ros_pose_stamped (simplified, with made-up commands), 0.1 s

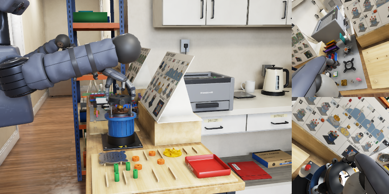R 475 -67 199, 0 0 -100, 93 -36 0, 87, tips 13 2 124, 22 104 125, 3 105 125, -14 103 122, -21 39 59. L 472 305 240, 0 0 -100, -100 0 0, 96, tips 15 12 123, 21 -106 124, 4 -106 125, -13 -107 122, -28 -104 102. Base. Camera -62 -1149 446, 52 83 -20, 85 -53 -1
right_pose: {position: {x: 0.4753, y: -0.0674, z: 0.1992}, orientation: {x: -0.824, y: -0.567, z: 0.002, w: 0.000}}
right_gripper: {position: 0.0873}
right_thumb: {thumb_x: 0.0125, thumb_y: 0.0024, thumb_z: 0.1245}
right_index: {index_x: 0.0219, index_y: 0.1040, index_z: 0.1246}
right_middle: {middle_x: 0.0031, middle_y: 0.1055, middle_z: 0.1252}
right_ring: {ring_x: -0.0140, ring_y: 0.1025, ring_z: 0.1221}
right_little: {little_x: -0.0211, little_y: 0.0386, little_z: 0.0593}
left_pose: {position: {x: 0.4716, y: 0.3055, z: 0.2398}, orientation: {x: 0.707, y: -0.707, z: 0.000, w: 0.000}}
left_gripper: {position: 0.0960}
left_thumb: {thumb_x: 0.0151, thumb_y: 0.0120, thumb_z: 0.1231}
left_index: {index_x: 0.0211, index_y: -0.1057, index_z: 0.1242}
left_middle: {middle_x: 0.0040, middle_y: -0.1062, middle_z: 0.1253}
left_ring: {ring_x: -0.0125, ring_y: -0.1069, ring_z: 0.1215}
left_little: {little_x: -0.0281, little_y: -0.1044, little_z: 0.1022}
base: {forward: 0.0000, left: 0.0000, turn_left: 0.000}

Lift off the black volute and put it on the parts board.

right_pose: {position: {x: 0.4758, y: -0.0710, z: 0.2191}, orientation: {x: -0.824, y: -0.567, z: -0.001, w: -0.002}}
right_gripper: {position: 0.0720}
right_thumb: {thumb_x: 0.0102, thumb_y: 0.0362, thumb_z: 0.1206}
right_index: {index_x: 0.0216, index_y: 0.0982, index_z: 0.1263}
right_middle: {middle_x: 0.0033, middle_y: 0.0912, middle_z: 0.1264}
right_ring: {ring_x: -0.0131, ring_y: 0.0944, ring_z: 0.1239}
right_little: {little_x: -0.0211, little_y: 0.0386, little_z: 0.0592}
left_pose: {position: {x: 0.4714, y: 0.3052, z: 0.2400}, orientation: {x: 0.707, y: -0.707, z: 0.000, w: 0.000}}
base: {forward: 0.0000, left: 0.0002, turn_left: 0.000}
